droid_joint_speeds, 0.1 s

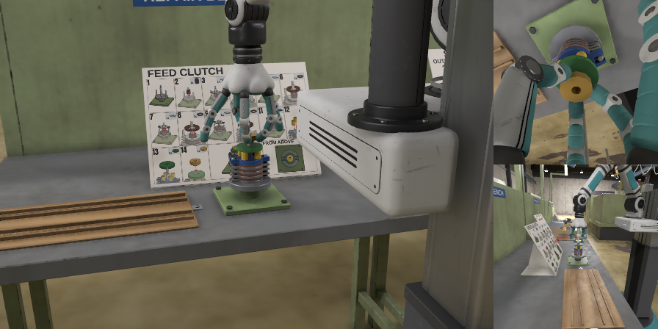R joints -26 28 113 0 39 -169, 498 210 150, 0 0 -100, -97 -25 0, 30, tips 0 -22 146, 90 -29 145, 14 19 147, -14 20 146, -89 -29 145. Torso joints 755. Base. Camera -495 430 406, 93 -20 -30, -22 -98 -1

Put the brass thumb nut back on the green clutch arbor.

[0.00, 0.00, 0.00, 0.00, -0.01, 0.43, 0.91, 0.000, 0.000, 0.000, -0.018, -0.001, -0.001, -0.011, -0.011, 0.000, 0.001, -0.012, -0.001, 0.008, 0.009, 0.009, 0.000, 0.000, 0.000, 0.00]
